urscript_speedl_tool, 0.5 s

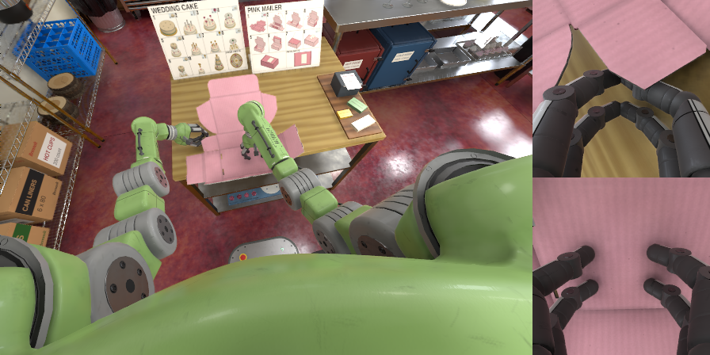R -52 730 461, 0 100 1, -98 0 -19, 46, tips 18 -31 147, 18 31 146, -18 30 146, -18 -32 146. L -296 716 548, 58 69 42, -42 70 -58, 0, tips 18 5 146, 18 -5 146, -18 -5 146, -18 5 146. Base. Camera 1517, 0 91 42, 100 0 0

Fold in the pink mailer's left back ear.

speedl(in_tool([0.000, 0.000, 0.000, 0.00, 0.00, 0.00]), a=5) # right
rq_move(160) # right
set_thumb([0.000, 0.000, 0.000]) # right
set_index([0.000, 0.000, 0.000]) # right
set_middle([0.000, 0.002, 0.000]) # right
set_ring([0.000, 0.002, 0.001]) # right
speedl(in_tool([0.135, 0.059, -0.030, -0.04, 0.31, 0.35]), a=5) # left
rq_move(255) # left
set_thumb([0.000, 0.001, -0.002]) # left
set_index([0.000, 0.000, -0.003]) # left
set_middle([0.000, -0.001, -0.002]) # left
set_ring([0.000, 0.000, -0.002]) # left
set_base([0.000, 0.000, 0.000])
